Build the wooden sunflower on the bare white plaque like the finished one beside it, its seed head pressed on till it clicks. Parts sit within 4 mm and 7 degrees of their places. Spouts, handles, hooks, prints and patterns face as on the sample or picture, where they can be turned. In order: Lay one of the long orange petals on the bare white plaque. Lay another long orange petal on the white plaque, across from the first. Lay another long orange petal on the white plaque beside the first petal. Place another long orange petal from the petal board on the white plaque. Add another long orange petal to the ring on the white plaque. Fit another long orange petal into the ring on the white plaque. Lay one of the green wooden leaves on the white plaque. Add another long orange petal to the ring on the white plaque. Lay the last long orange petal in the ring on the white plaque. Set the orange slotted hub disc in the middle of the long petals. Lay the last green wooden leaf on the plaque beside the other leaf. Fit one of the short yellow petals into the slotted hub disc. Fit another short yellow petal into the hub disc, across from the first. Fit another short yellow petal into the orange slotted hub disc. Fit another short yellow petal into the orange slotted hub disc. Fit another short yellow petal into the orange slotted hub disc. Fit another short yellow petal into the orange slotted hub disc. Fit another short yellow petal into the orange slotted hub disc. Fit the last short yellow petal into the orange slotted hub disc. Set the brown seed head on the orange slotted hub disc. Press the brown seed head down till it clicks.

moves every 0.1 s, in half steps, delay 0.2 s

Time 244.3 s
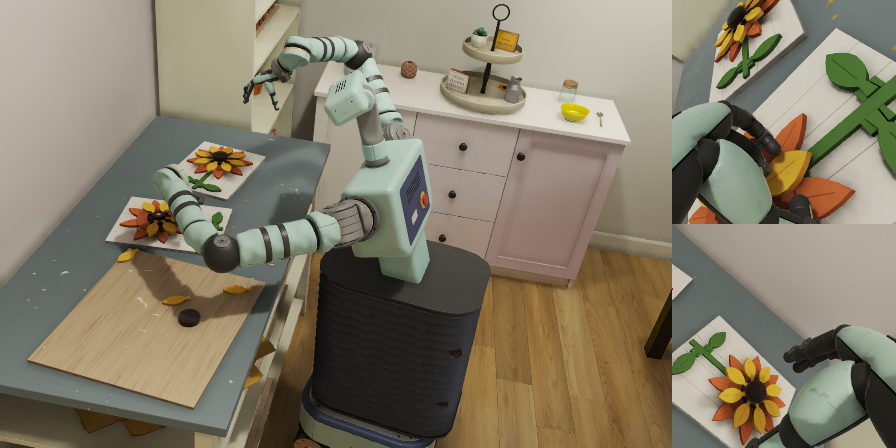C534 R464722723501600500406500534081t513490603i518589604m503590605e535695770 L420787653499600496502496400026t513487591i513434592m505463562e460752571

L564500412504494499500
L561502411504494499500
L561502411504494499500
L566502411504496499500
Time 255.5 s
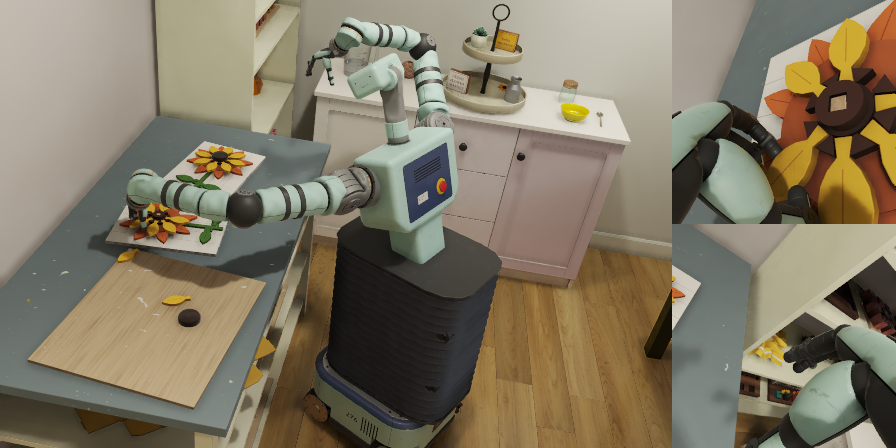C534 R507722782501600500423500564081t513490603i518589604m503590605e589695802 L387791654503600496559495419017t515481591i514441591m505463554e465739608

L506494500t500499500i500501500
Lt500501500i500499500
Lt500502500i500499500
Lt500502500i500498500
L504496499t500503500i500498500
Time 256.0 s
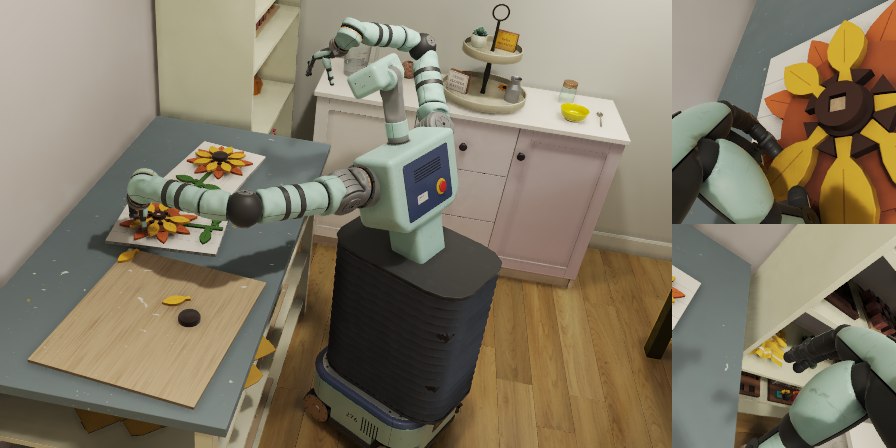C534 R507722782501600500423500564081t513490603i518589604m503590605e589695802 L388791654503600496559495419018t515482591i514440591m505463554e466739608

hold
Li500499500m500500503
Lt499500500i500499500m500500505
Lm500500505
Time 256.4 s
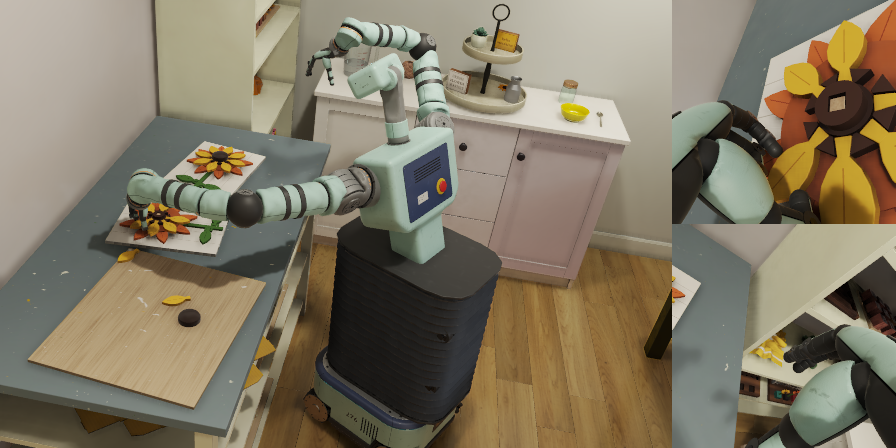C534 R507722782501600500423500564081t513490603i518589604m503590605e589695802 L388791654503600496559495419022t515485591i514438591m505463554e466739608

L504492499t499502500i500497500m500500505
L504480499t499502500
L506470498i499498500
L505476485500496500500m500500501
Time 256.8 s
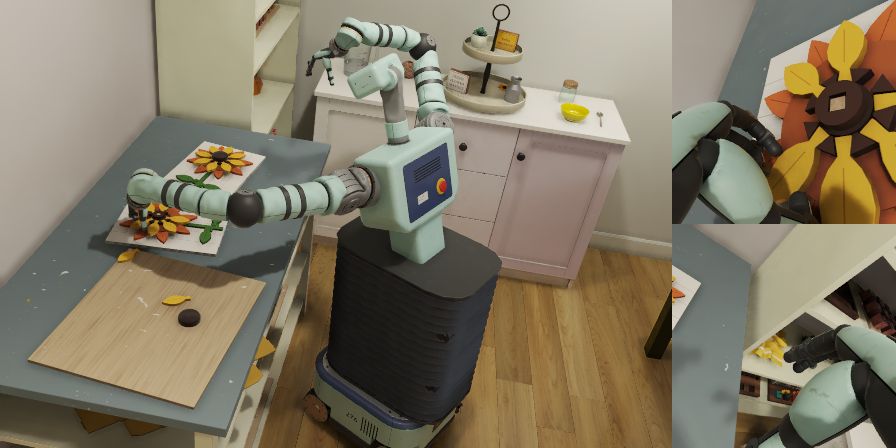C534 R507722782501600500423500564081t513490603i518589604m503590605e589695802 L388789654503600496559495419025t514487591i514435591m505463561e466738608

L503490469501490502500
L502498445503484503500
L502500426503480503500
L505502410503476503500
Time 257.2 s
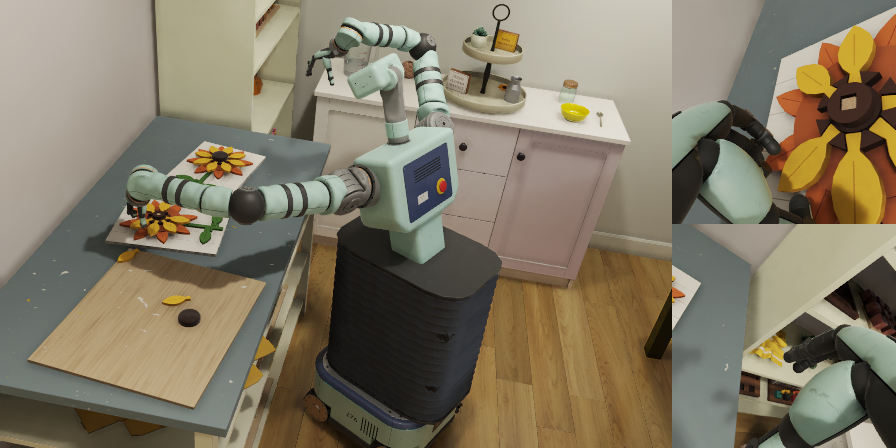C534 R507722782501600500423500564081t513490603i518589604m503590605e589695802 L387787649503600497563496422025t513487591i513434592m505463562e469734606

L504504403503474503500
L504504414501476504500
L504504429501480504500
L504506451501486504500
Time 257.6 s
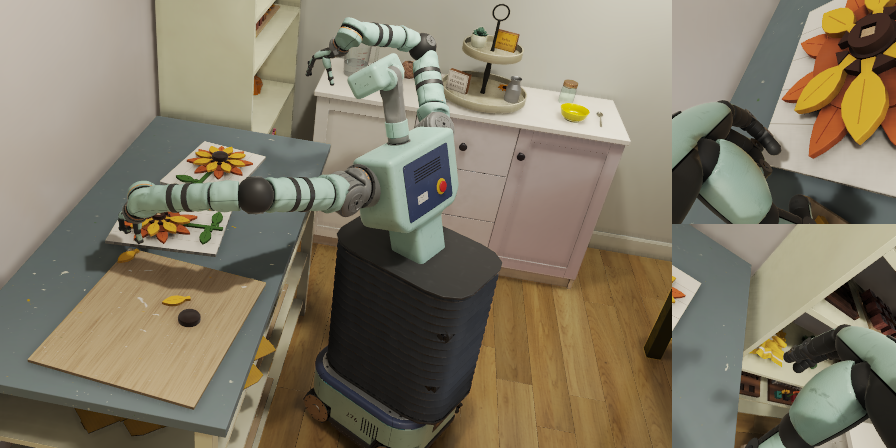C534 R507722782501600500423500564081t513490603i518589604m503590605e590695802 L387788629501600500576499435025t513487591i513434592m505463562e473723605

L503506471501492502500
L505502485500496500500
hold
hold
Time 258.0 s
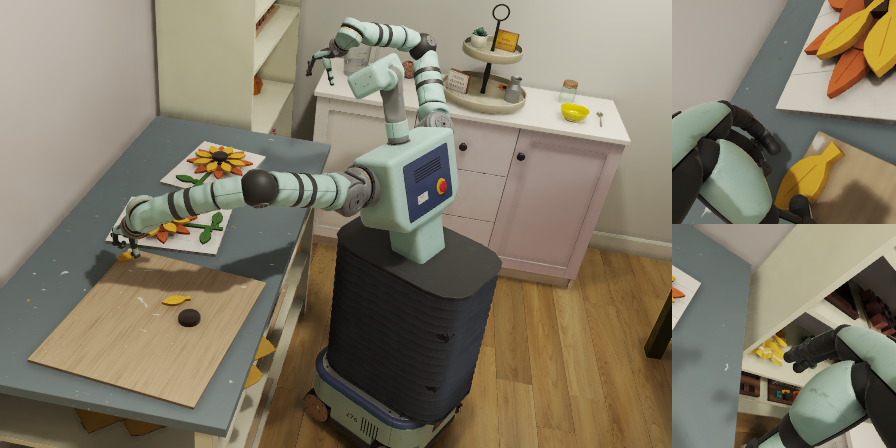C534 R507722782501600500423500564081t513490603i518589604m503590605e589695802 L386790620499600501582501442025t513487591i513434592m505463562e474722605

hold
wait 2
L507496501
hold
hold
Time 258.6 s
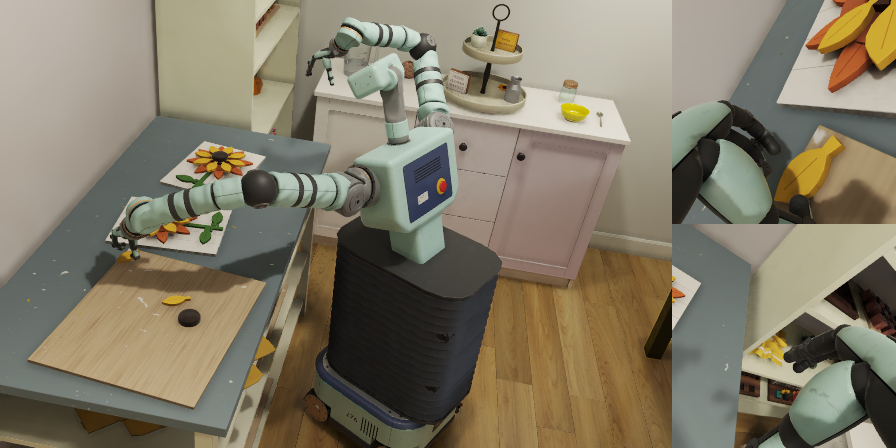C534 R507722782501600500423500564081t513490603i518589604m503590605e589695802 L387790620499600501582501443025t513487591i513434592m505463562e474722605

L504496500
hold
hold
L506504500
L508512499503500501500
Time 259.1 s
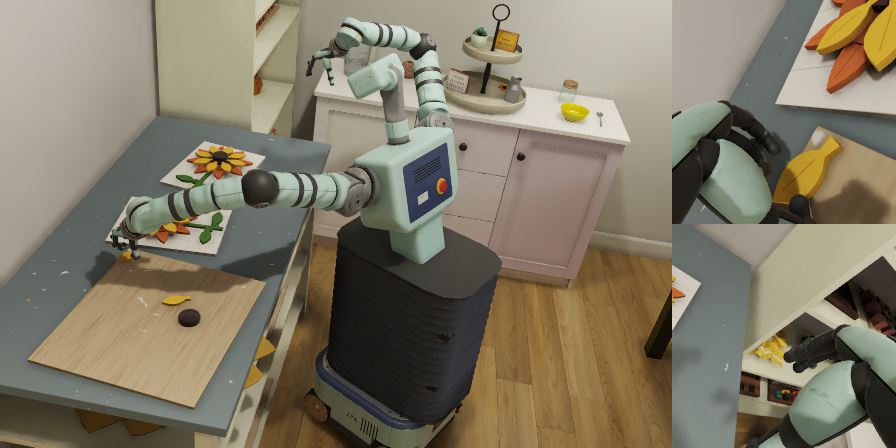C534 R507722782501600500423500564081t513490603i518589604m503590605e589695802 L387791620499600501582501443025t513487591i513434592m505463562e474722605

L506514500
L504512500
L504508499
L506502498
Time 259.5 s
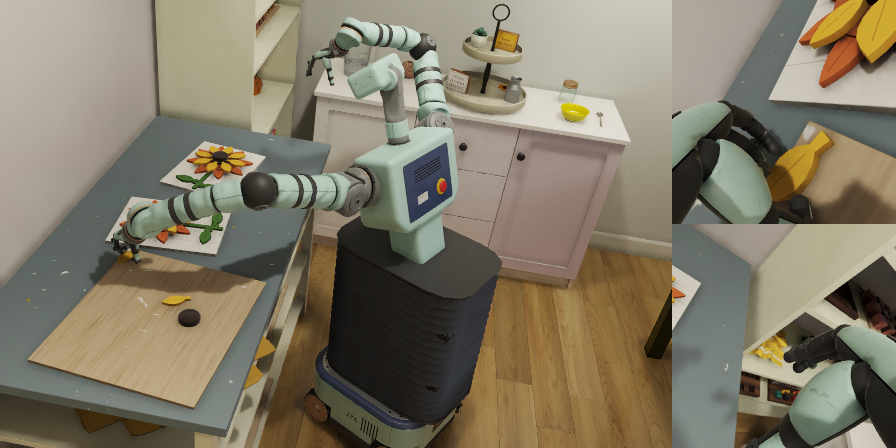C534 R507722782501600500423500564081t513490603i518589604m503590605e589695802 L387794620499600502582502443025t513487591i513434592m505463562e473724604

L506500500
hold
hold
Lt501498500i501503500
Lt501496500i501505500
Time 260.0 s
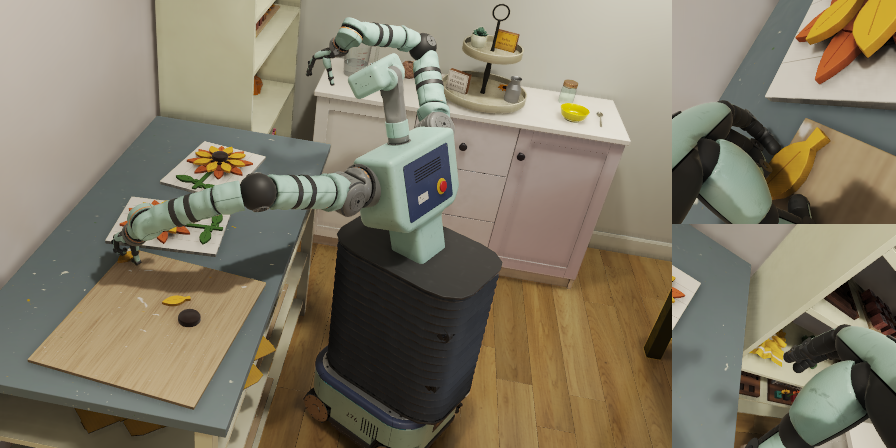C534 R507722782501600500423500564081t513490603i518589604m503590605e589695802 L387795620499600502582502443025t513487590i513434592m505463562e473724604

Lt501496500i501505500
Li500501500
hold
Lt500498501
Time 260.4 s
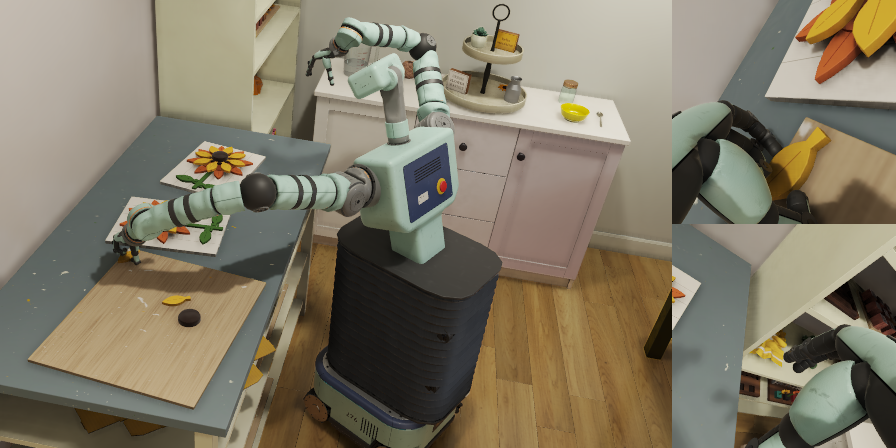C534 R507722782501600500423500564081t513490603i518589604m503590605e589695802 L387795620499600502582502443019t514482590i514437592m505463562e473724604

hold
Lt501497501
Lt501497500
Lt501497500
Lt500497500
Lt500499500
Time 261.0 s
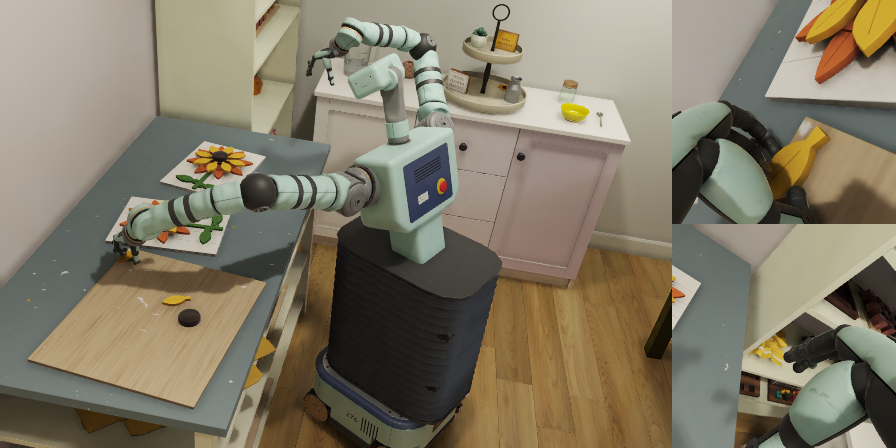C534 R507722782501600500423500564081t513490603i518589604m503590605e589695802 L387795620499600502582502443018t514480590i514437592m505463562e473724604

Lt499501500i500503499
Lt500499499i501505498m500500497
hold
Lt500498500
Li500504499m500500497
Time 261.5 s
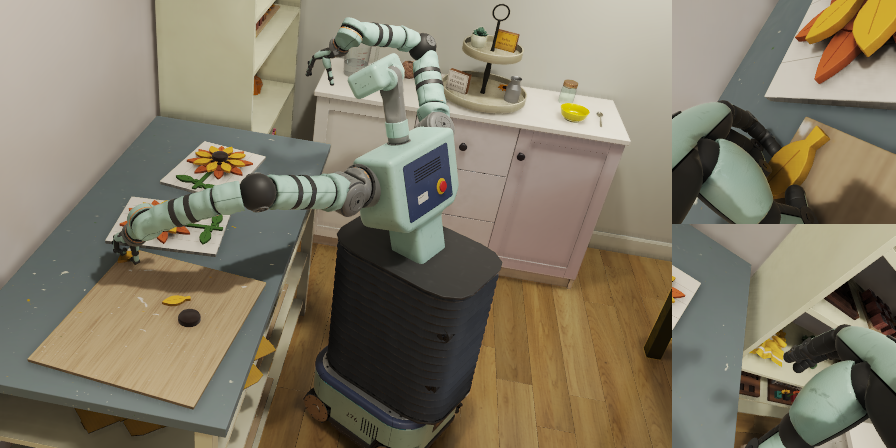C534 R507722782501600500423500564081t513490603i518589604m503590605e589695802 L387795620499600502582502443017t514480589i514438591m505463560e473724604

hold
Lt500498500m500500497
L504494499
L504482499t500497500m500500498
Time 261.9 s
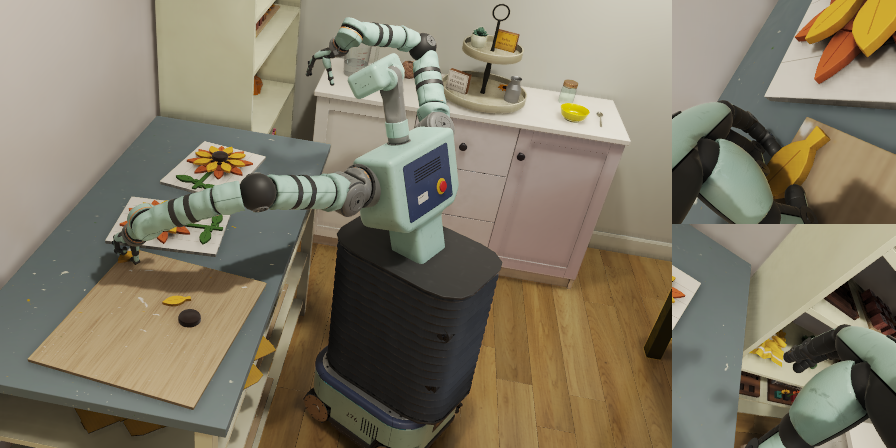C534 R507722782501600500423500564081t513490603i518589604m503590605e589695802 L387795620499600502582502443017t514480590i514438591m505463557e473724604

L504468500
L508468503499506503500
L509478505499512503500t500498500i500502500
L510486509499518503500m500500501
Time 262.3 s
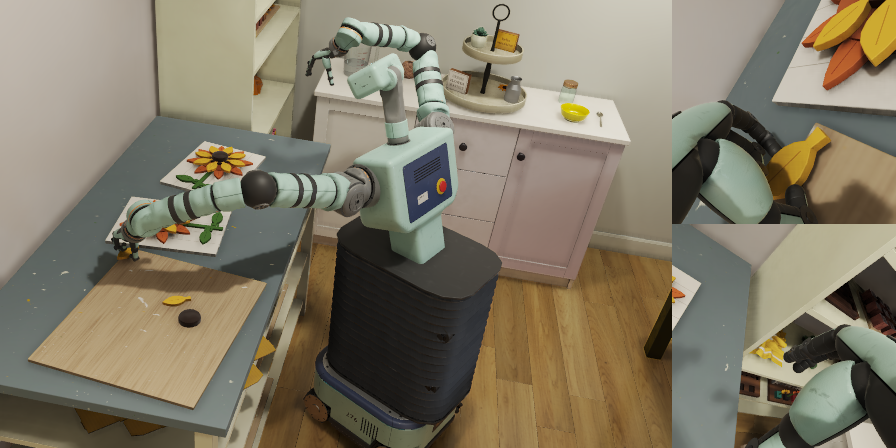C534 R507722782501600500423500564081t513490603i518589604m503590605e589695802 L387791620498600501581502441016t514480590i514439591m505463555e474721605

L510486513500524504500
L511486517498530505500
L515486520496534506500m500500501
L517486521497536508500
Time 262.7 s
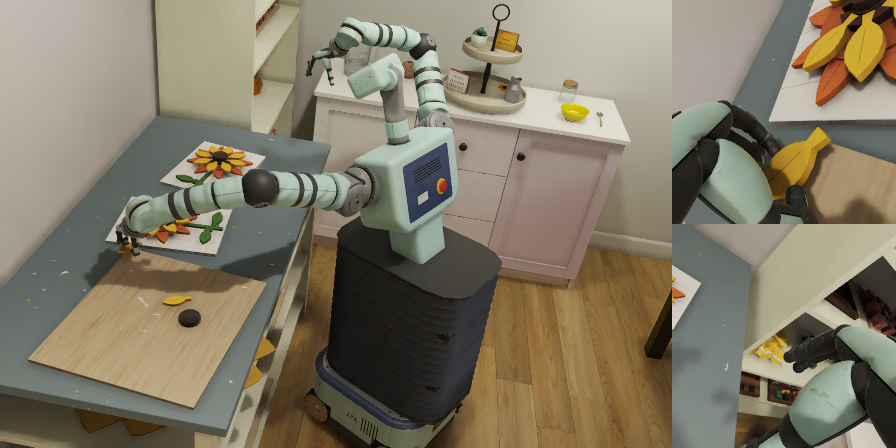C534 R507722782501600500423500564081t513490603i518589604m503590605e589695802 L388788623495600500567504425017t514480591i514439591m505463556e474722605

L516486519498536505500
L515488520498538505500
L515488520496536506500
L515488520496536506500
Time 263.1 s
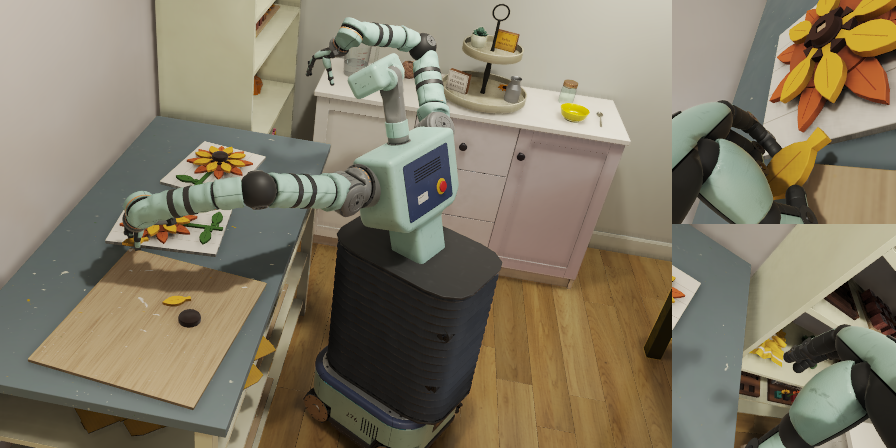C534 R507722782501600500423500564081t513490603i518589604m503590605e589695802 L390786627491600500546504411017t514480591i514439591m505463557e473724604

L515486520495536504500
L515488520495536504500
L515490520495536504500
L515492520495536504500
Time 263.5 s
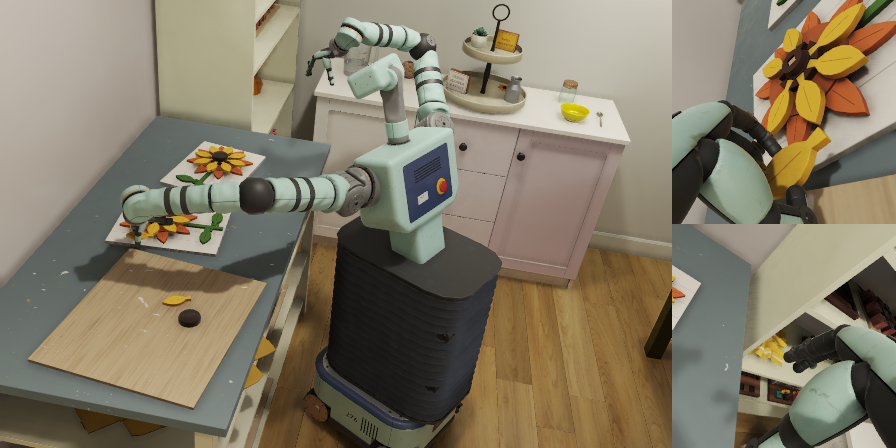C534 R507722782501600500423500564081t513490603i518589604m503590605e589695802 L392784632487599500519502402017t514480591i514439591m505463557e472728604

L515492520495536504500
L515490520495536504500
L515490522495536504500
L515492520494536502500
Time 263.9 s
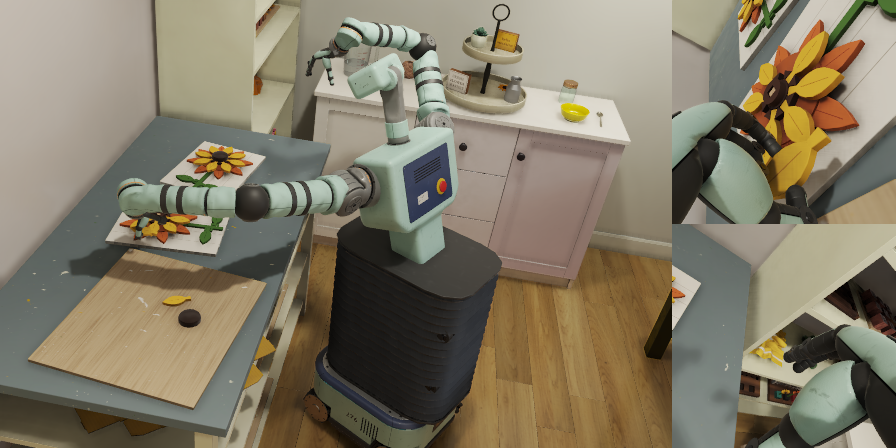C534 R507722782501600500423500564081t513490603i518589604m503590605e589695802 L395783637483599500488498401017t514480591i514439591m505463557e469733605

L515492520493536503500
L513492521493536503500
L515490520494536502500
L515490522494536500500
